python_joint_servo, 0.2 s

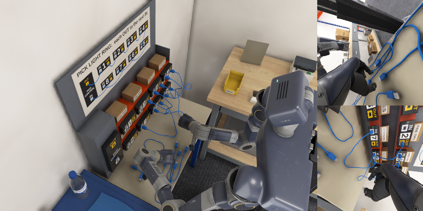R joints 13 8 -49 111 -48 -96 4, 427 -198 145, 2 -71 -71, 100 4 0, 14, tips 15 27 124, 15 68 126, 6 44 74, -10 40 66, -21 40 59. L joints 24 48 -70 59 94 -88 -148, 452 12 52, 18 -56 -81, 95 30 0, 15, tips 15 -26 124, 15 -68 125, 6 -43 74, -10 -41 65, -22 -40 59. Torso joints 653. Base. Camera 194 637 1280, 30 -58 -76, -89 -46 1
right.servo_j([0.226, 0.131, -0.847, 1.934, -0.846, -1.676, 0.069])
right.gripper.move(0.014)
right.move_thumb(0.015, 0.027, 0.124)
right.move_index(0.015, 0.068, 0.126)
right.move_middle(0.006, 0.044, 0.074)
right.move_ring(-0.010, 0.040, 0.066)
right.move_little(-0.021, 0.040, 0.059)
left.servo_j([0.414, 0.843, -1.216, 1.038, 1.649, -1.543, -2.583])
left.gripper.move(0.015)
left.move_thumb(0.015, -0.026, 0.124)
left.move_index(0.015, -0.068, 0.125)
left.move_middle(0.006, -0.043, 0.074)
left.move_ring(-0.010, -0.041, 0.065)
left.move_little(-0.022, -0.040, 0.059)
torso.move(0.653)
base.move(0.000, 0.000, 0.000)

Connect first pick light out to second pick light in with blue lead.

right.servo_j([0.226, 0.131, -0.847, 1.933, -0.845, -1.674, 0.069])
right.gripper.move(0.013)
right.move_index(0.015, 0.066, 0.126)
right.move_middle(0.006, 0.043, 0.074)
left.servo_j([0.313, 0.854, -1.195, 1.012, 1.695, -1.484, -2.594])
left.move_ring(-0.010, -0.040, 0.066)
left.move_little(-0.021, -0.040, 0.059)
